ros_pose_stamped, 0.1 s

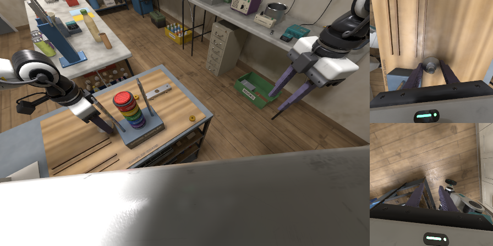R 378 -350 161, 0 0 -100, -100 -8 0, 50. L 403 291 50, 0 0 -100, 70 71 0, 57. Base. Head -6 60. Camera 136 -7 484, 49 -5 -87, -10 -99 0
right_pose: {position: {x: 0.3779, y: -0.3496, z: 0.1614}, orientation: {x: 0.735, y: -0.678, z: -0.001, w: 0.001}}
right_gripper: {position: 0.0503}
left_pose: {position: {x: 0.4035, y: 0.2907, z: 0.0504}, orientation: {x: -0.380, y: -0.925, z: -0.001, w: 0.001}}
left_gripper: {position: 0.0567}
base: {forward: 0.0000, left: 0.0000, turn_left: 0.000}
head: {pan: -0.101, tilt: 1.051}

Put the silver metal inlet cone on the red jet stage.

right_pose: {position: {x: 0.3779, y: -0.3496, z: 0.1615}, orientation: {x: 0.735, y: -0.678, z: 0.000, w: 0.001}}
left_pose: {position: {x: 0.4084, y: 0.2936, z: 0.0964}, orientation: {x: -0.407, y: -0.913, z: -0.001, w: 0.001}}
left_gripper: {position: 0.0508}
